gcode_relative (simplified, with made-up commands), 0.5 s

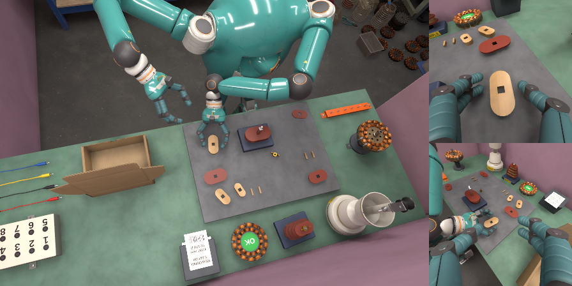R 347 -352 262, 54 54 -65, 76 -64 11, 59, tips 0 -39 145, 12 37 147, -12 38 146. L 403 -244 41, 76 -15 -63, -32 -93 -17, 59, tips 0 39 146, 12 -37 147, -12 -37 146. Base. Camera 742 -404 1062, -31 15 -94, 23 97 8

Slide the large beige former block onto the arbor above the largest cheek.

T2 G91 G1 X0.3 Y-0.3 Z-3.9 A-0.2 B0.2 C0.1 S32.4
T2 M100 (thumb) 0.0 -10.5 -0.6
T2 M100 (index) 0.0 10.7 0.1
T2 M100 (middle) 0.0 7.8 0.2
